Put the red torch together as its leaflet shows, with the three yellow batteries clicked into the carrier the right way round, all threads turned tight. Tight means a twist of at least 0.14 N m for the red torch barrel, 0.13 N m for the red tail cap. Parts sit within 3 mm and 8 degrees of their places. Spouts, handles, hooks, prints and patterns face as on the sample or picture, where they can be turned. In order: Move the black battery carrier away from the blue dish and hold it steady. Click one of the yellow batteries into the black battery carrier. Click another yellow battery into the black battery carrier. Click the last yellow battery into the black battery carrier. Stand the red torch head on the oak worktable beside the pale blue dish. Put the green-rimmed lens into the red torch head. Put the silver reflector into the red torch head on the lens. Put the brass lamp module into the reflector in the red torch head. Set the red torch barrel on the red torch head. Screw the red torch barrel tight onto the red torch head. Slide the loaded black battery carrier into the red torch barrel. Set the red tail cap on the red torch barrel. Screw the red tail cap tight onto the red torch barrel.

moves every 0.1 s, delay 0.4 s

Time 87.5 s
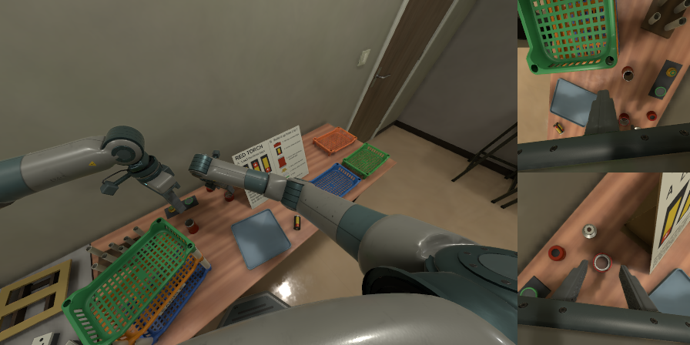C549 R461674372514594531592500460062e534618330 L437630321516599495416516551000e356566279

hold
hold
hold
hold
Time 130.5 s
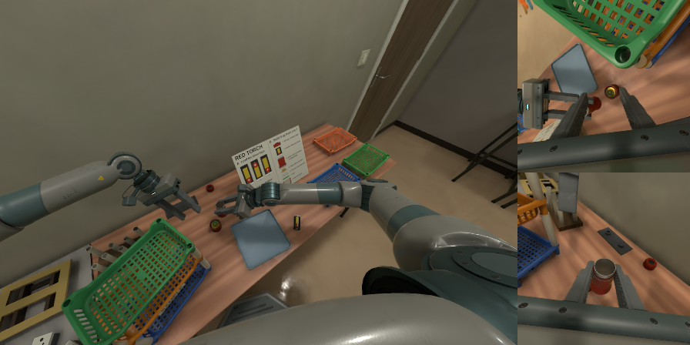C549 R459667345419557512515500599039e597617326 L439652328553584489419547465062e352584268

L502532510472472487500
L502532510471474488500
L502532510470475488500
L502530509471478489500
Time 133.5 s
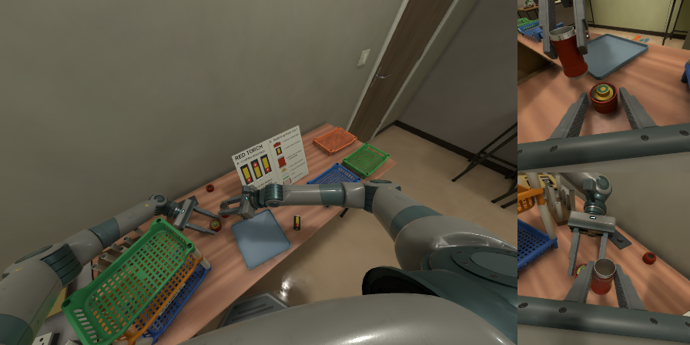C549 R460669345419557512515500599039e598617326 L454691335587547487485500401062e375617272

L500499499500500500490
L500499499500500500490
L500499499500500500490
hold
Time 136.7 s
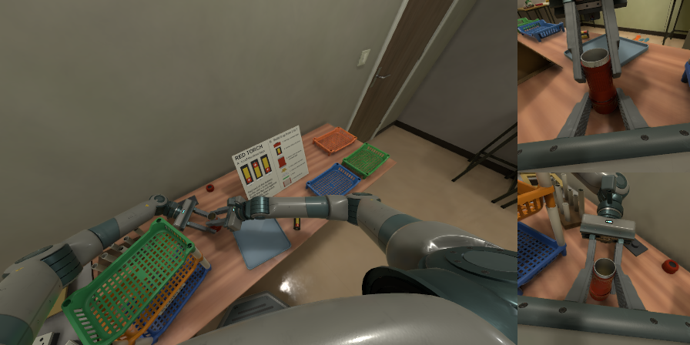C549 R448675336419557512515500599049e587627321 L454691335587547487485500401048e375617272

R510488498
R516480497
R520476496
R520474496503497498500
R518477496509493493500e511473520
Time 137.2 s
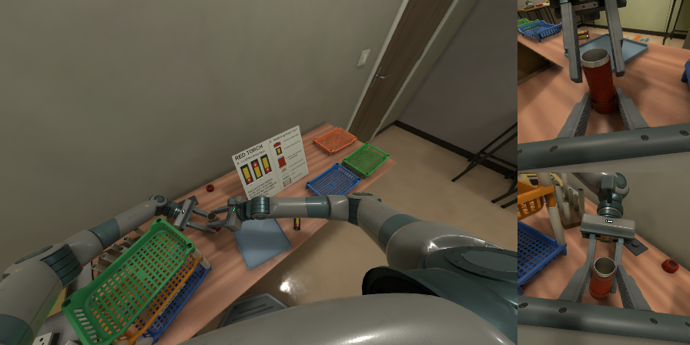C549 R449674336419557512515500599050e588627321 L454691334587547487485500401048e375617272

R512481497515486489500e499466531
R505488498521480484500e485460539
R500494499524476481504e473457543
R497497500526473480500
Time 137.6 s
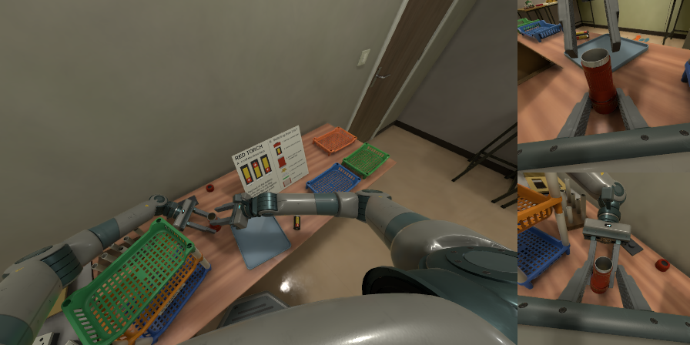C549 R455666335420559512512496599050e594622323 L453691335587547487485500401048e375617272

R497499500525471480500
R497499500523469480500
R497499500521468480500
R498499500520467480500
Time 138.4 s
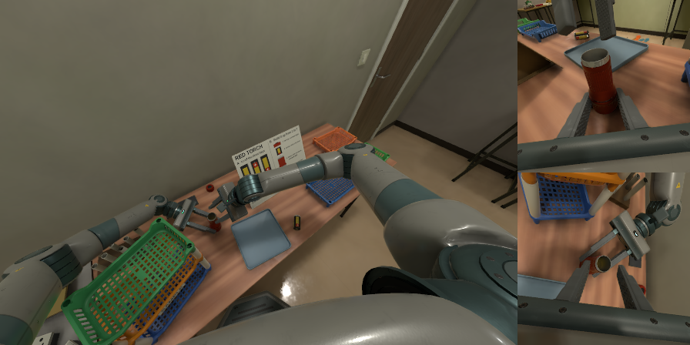C549 R455663335445583508443456569054e574592348 L454691334587547487485500401048e375617272

R498498500512463482500
R498498499510462482500
R498498499508461482500
R498498499506461482500
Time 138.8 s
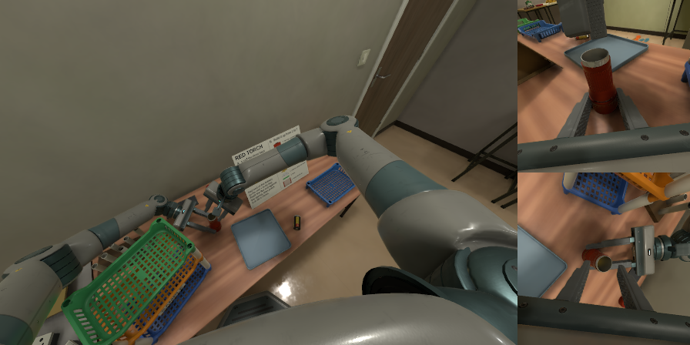C549 R454663335465593505410465524054e557574354 L454691334587547487485500401048e375617272

R498497500504461483500
R498498500502463484500
R499497500501468487500
R500498499500476491500
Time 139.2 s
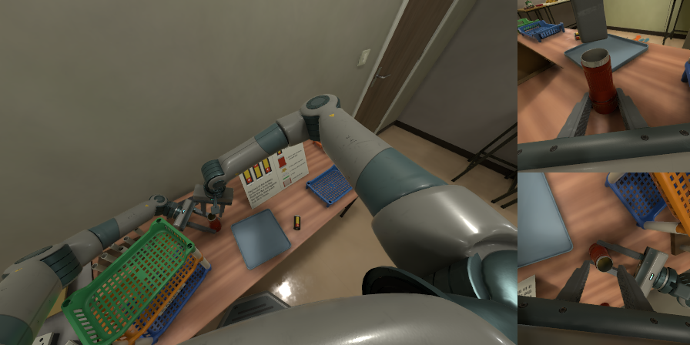C549 R453663335481598502403482483054e540562354 L454691334587547487485500401048e375617272

R500498499500484494500
hold
hold
hold
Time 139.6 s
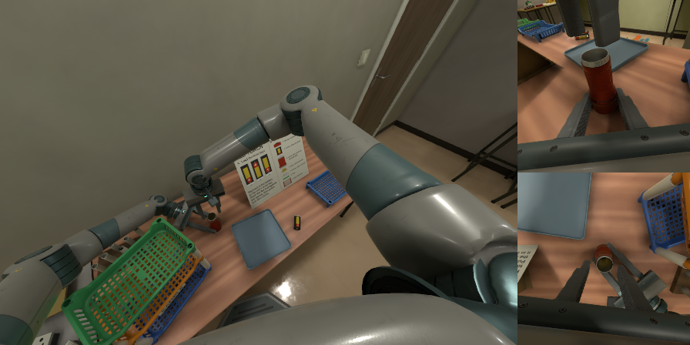C549 R452663335497600500415498447054e529558352 L454691334587547487485500401048e376617272

hold
R501508499
R501517498
R500523498
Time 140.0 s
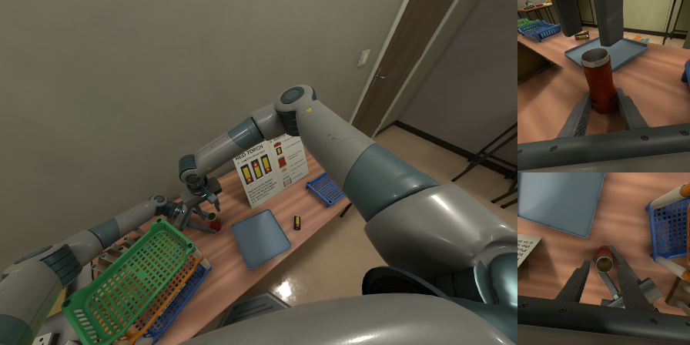C549 R452662335500600500419500441054e527558351 L454691334587547487485500401048e376617272

R500523498
R500521499
R501519499
R502515499
R501510499
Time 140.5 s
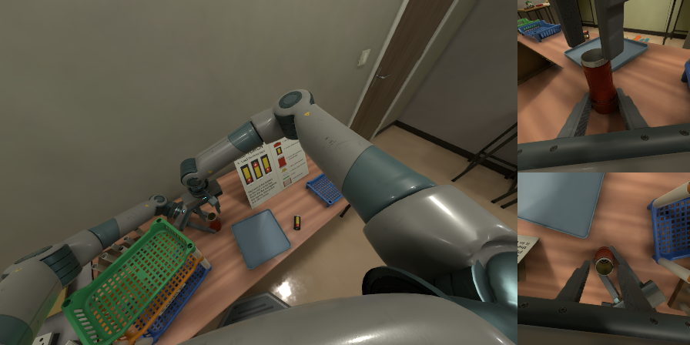C549 R452668335500600500419500441054e525562350 L454691334587547487485500401048e376617272

R501505499
hold
hold
hold
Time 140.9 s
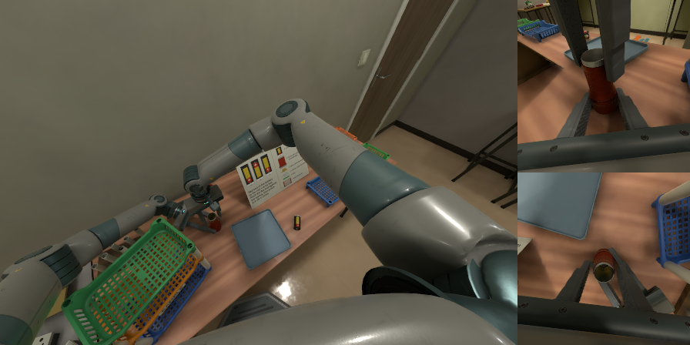C549 R452675335500600500419500441054e525567350 L454691334587547487485500401048e376617272

R501499499500500501460
R501499499500500500460
R501499499500500500460
R501499499500500500490
R501499500500512500490
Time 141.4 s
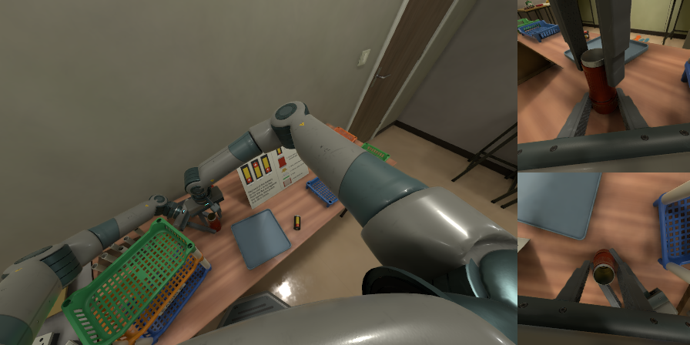C549 R452676335500600500419500441054e525567350 L454691334587547487485500401048e376617272

R501500500500534500490
R501500500500553500500e502504500
R501500499500563500500
R501501499500566500500
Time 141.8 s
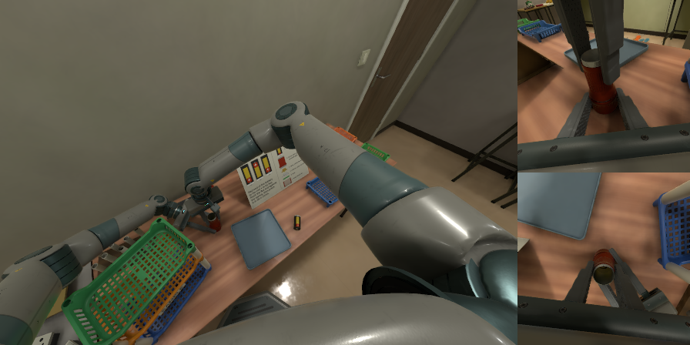C549 R452676335500600500419500442039e525567350 L454691334587547487485500401048e376617272

R501501500500567500500
R502501500500567500500
R502501500500568500500
R502501500500568500500
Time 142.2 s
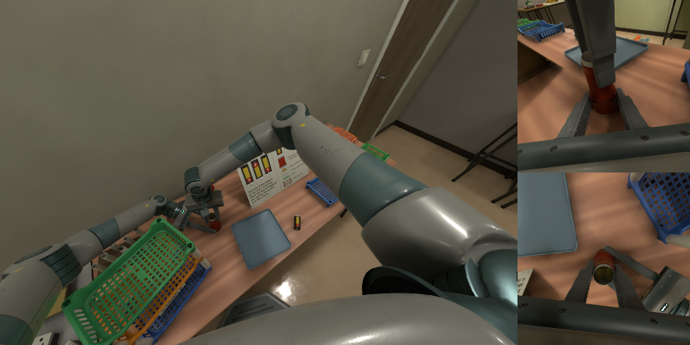C549 R451675335500600500400500498039e526568350 L454691334587547487485500401048e376617272

R502501500500568500500
R502501499500567500500e504509499
R502501499500567500500
R502501499500567500500
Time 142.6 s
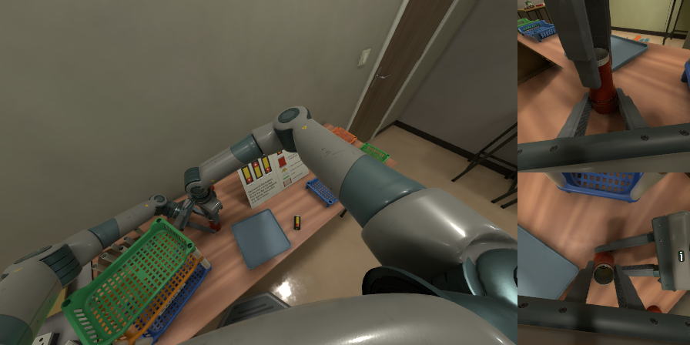C549 R451675335500600500429500570039e527572350 L454691334587547487485500401048e375617272

R502501499500568499500
R502501499499568500500
R502501499499568500500
R502501499500567500500e504513498
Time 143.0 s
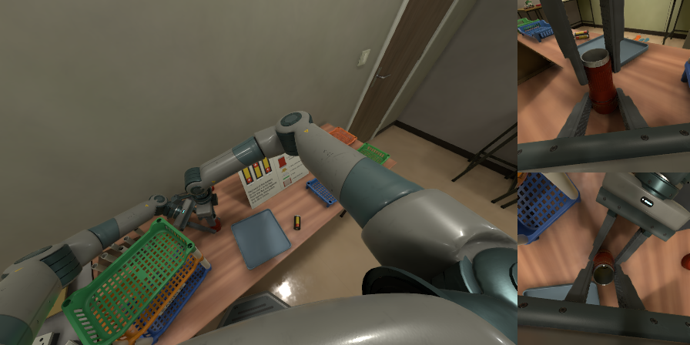C549 R451676335499600500501500600039e529575350 L454691334587547487485500401048e376617272

R502501499500567500500
R502501499500567500500
R502501499499568500500
R502501499499568500500
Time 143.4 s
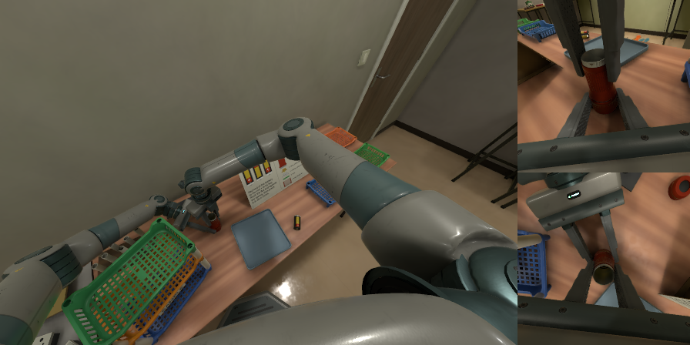C549 R451676335500600500572500569039e530579349 L454691334587547487485500401048e376617272

R502501499500568500500e505515496
R501501498500567500500
R501501498500567500500
R501501499499555500500
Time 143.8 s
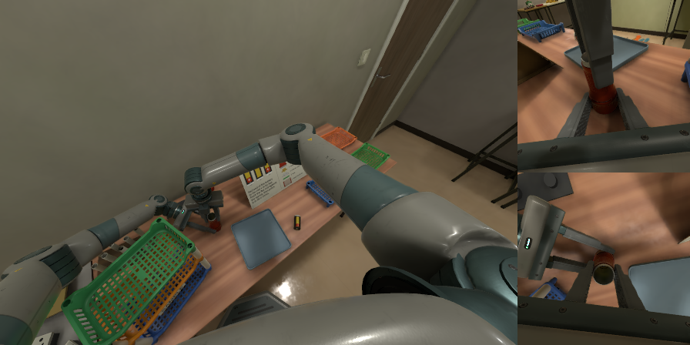C549 R452676335500600500600500496039e532584348 L454691334587547487485500401048e375617272

R501501499499534500500
R501501499500515500500
hold
hold
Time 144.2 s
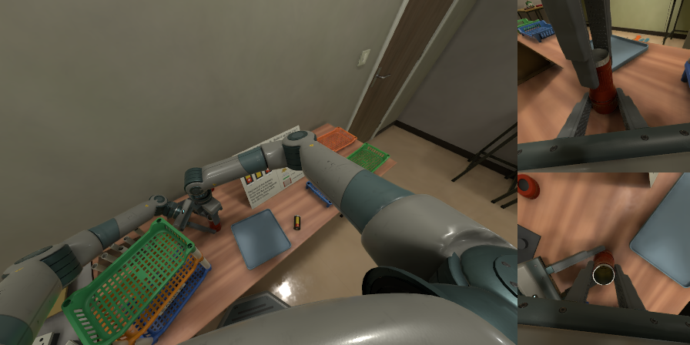C549 R452676335500600500567500426039e534589347 L454691334587547487485500401048e376617272

hold
R501501499500500501510
R501501499500500501509
hold
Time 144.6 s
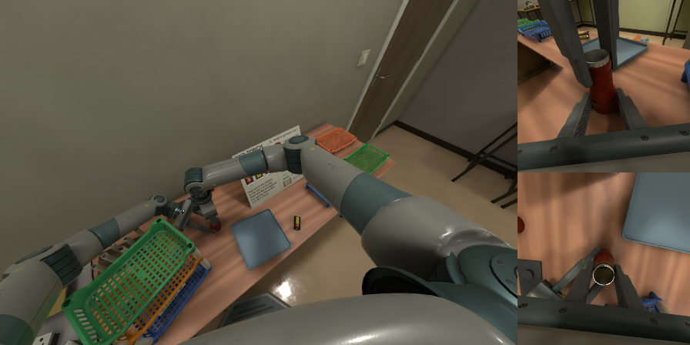C549 R452676335500600500550500414039e534590346 L454691334588547487485500401048e376617272

hold
R501499499500496500500
R501499499500477500500
R501499499500455500500
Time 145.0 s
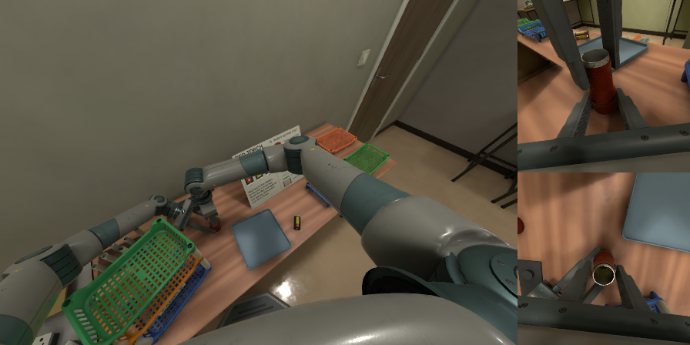C549 R452676335500600500550500413048e534591346 L454691334587547487485500401048e376617272

R501499499500439500500e493484504
R501499499500432500500
R501499500500431500500
R502499499500430500500
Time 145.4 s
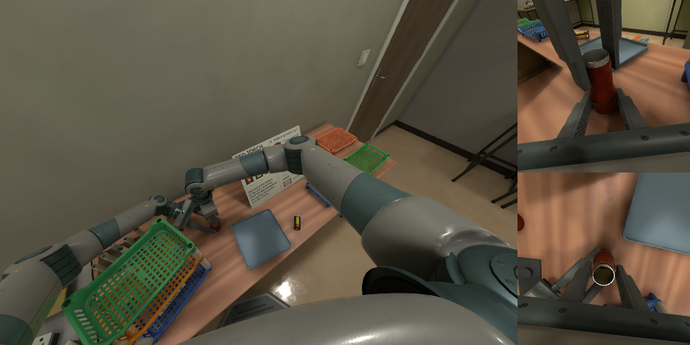C549 R452676335500600500562500422048e534589347 L454691334587547487485500401048e376617272

R501498500500430501500
R501499499500430501500e494485503
R501498499500431501500
R501499499500431500500
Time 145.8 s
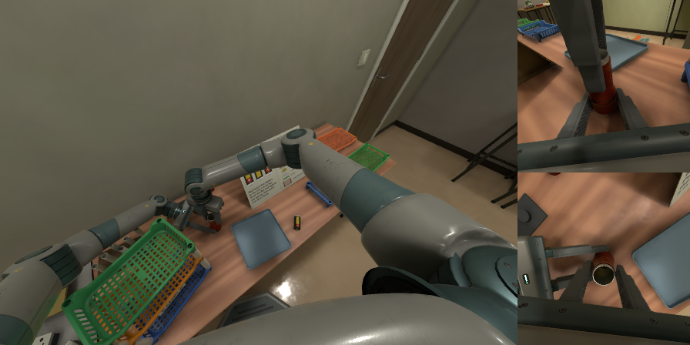C549 R452677335500600500599500489048e532584348 L454691334587547487485500401048e376617272

R501499499500431500500
R501499499500430500500
R502499499500430500500
R501498499500430501500
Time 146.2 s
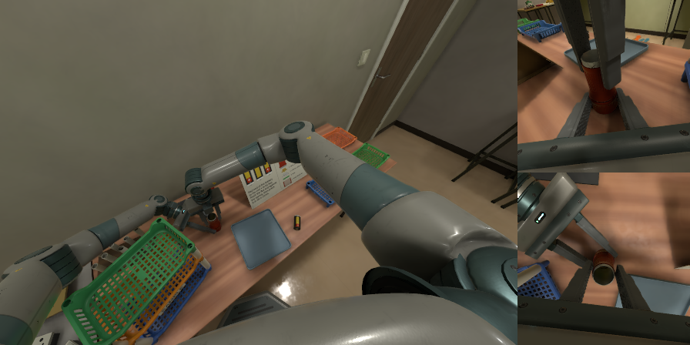C549 R452676335500600500576500566048e530578349 L454691334587547487485500401048e376617272

R501499500500431500500e493489500
R501499499500431500500
R501498500500430500500
R502499499500430500500
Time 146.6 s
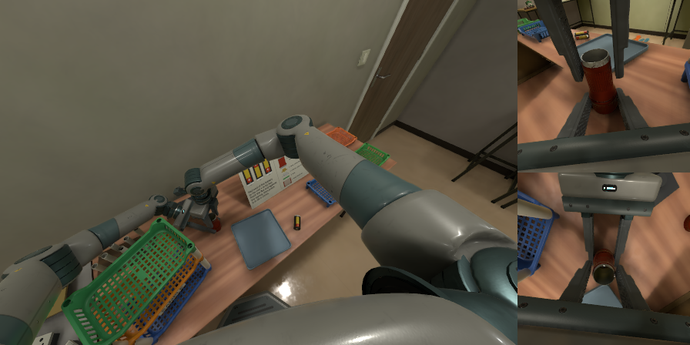C549 R452676335500600500503500600048e528575349 L454691334587547487485500401048e376617272

R501499499500430500500
R502499499500431500500
R501499500500431500500
R501499499500430500500
